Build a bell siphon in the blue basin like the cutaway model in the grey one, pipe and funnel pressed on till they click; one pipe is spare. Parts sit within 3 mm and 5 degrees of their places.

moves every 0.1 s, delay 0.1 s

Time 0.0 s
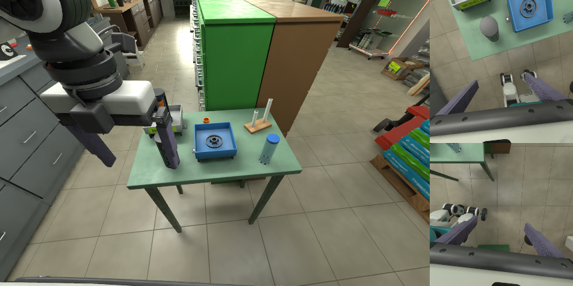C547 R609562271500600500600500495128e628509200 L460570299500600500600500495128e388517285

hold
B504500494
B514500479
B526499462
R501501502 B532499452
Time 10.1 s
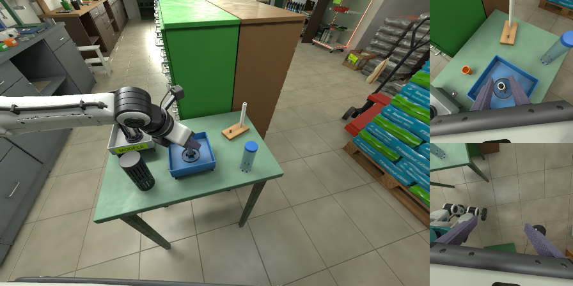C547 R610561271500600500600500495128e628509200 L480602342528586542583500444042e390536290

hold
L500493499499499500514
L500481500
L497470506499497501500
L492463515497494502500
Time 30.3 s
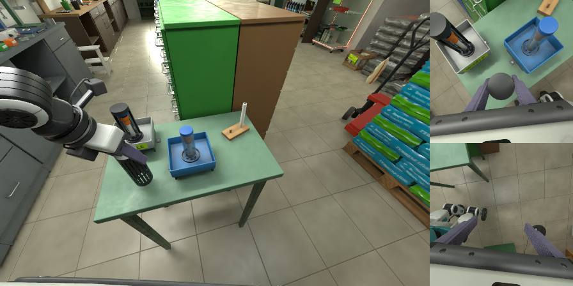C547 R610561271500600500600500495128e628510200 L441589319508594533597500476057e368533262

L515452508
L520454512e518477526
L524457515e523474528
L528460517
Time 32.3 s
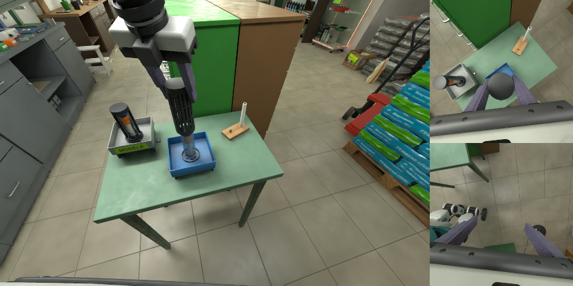C547 R610561271500600500600500495128e628509200 L478556340508594534597500476057e404512294

L500546500
L500551500e494520502
L500547500
L500538500
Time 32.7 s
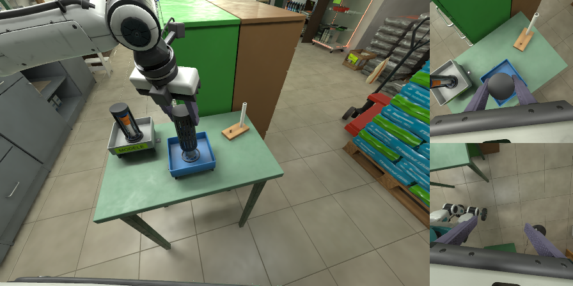C547 R610561271500600500600500495128e628510200 L478577340508594534597500476057e401520295

L500528499
L500519500
L500511500
hold
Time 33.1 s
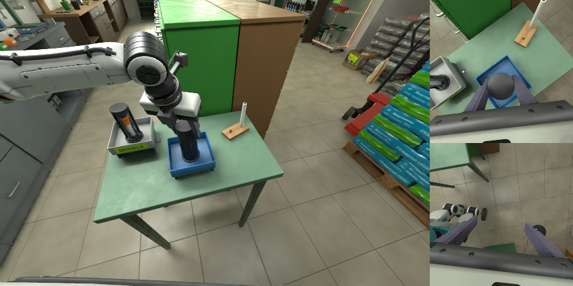C547 R609561271500600500600500495128e628510200 L478588340508594534597500476057e400527296

hold
hold
L500500500
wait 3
L500500500500500500527
hold
hold
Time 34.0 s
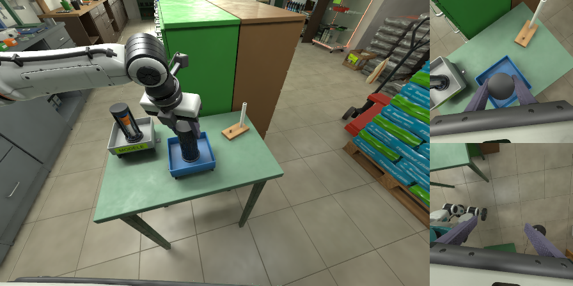C547 R610561271500600500600500495128e628510200 L478588340508594534597500476057e400527296

hold
hold
hold
L500497500
L500488499
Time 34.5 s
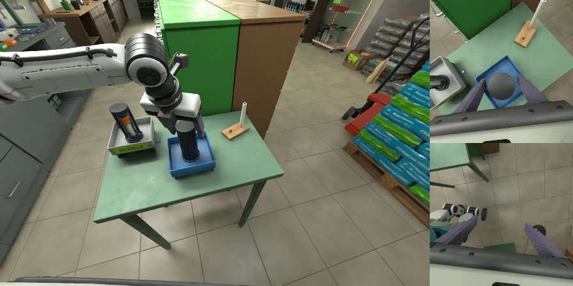C547 R610561271500600500600500495128e628510200 L478588340508594534597500476084e400527296

L498478496
L494469488
L490464479
L486466472
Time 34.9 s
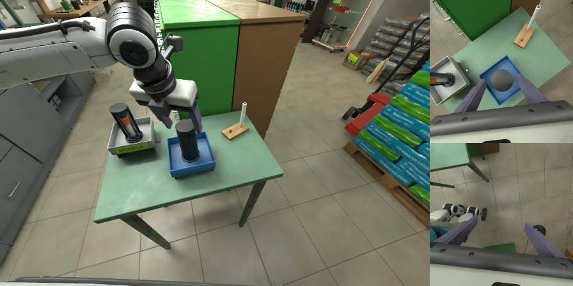C547 R609561271500600500600500495128e628510200 L476577337509594534597500476084e399523295

L484471468
L483474466e483485483
L484479469
L489485478
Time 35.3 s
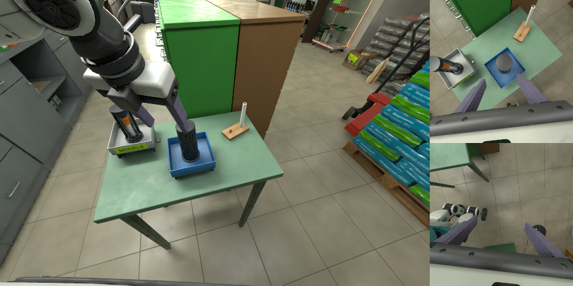C547 R610561271500600500600500495128e628510200 L469564323509594534597500476084e392517288

L493492487
L497497494
hold
hold
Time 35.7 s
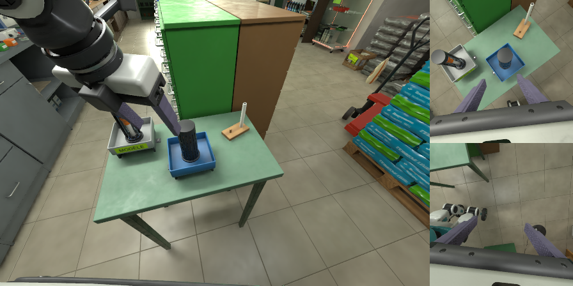C547 R609561271500600500600500495128e628510200 L467561318509594534597500476084e388515285

hold
hold
hold
hold
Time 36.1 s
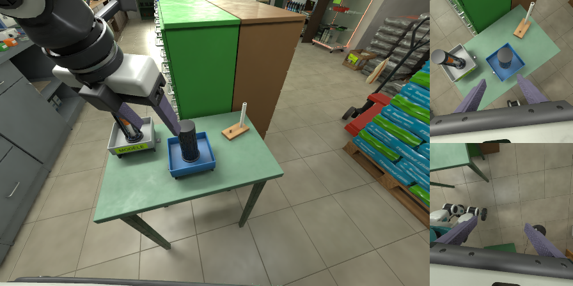C547 R609561271500600500600500495128e628510200 L467561318508594534597500476084e388515285

hold
hold
hold
hold
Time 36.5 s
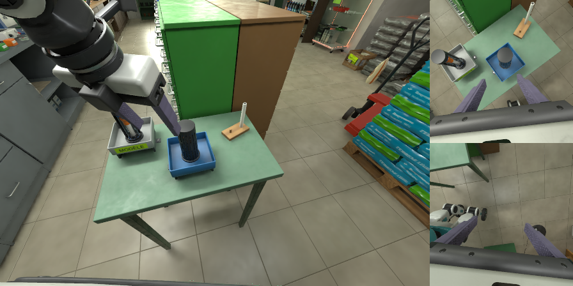C547 R609561271500600500600500495128e628510200 L467561318508594534597500476084e388515285

done
